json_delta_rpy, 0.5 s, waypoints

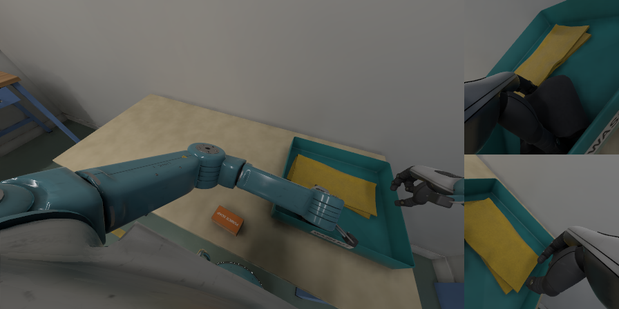R 491 -306 953, 0 0 -100, 100 8 0, 17, tips 15 24 124, 15 69 125, 7 44 74. L 429 -134 822, 0 0 -100, -98 22 0, 94, tips 15 8 124, 21 -101 126, 4 -101 126. Base. Head 24 51. Camera 142 31 1346, 58 26 -77, 40 -92 0

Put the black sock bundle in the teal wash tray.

{"right": {"thumb": {"thumb_x": 0.2, "thumb_y": -0.3, "thumb_z": -0.2}, "index": {"index_x": -0.1, "index_y": -0.3, "index_z": 0.0}, "middle": {"middle_x": 0.0, "middle_y": 0.1, "middle_z": 0.2}}, "left": {"position": {"x": 0.0, "y": 0.0, "z": 30.0}, "grip": 1.00, "thumb": {"thumb_x": 0.2, "thumb_y": 2.7, "thumb_z": -0.6}, "index": {"index_x": 0.0, "index_y": -3.8, "index_z": -1.0}, "middle": {"middle_x": 0.1, "middle_y": -2.9, "middle_z": -0.2}}, "head": {"pan": -0.1, "tilt": 0.0}}
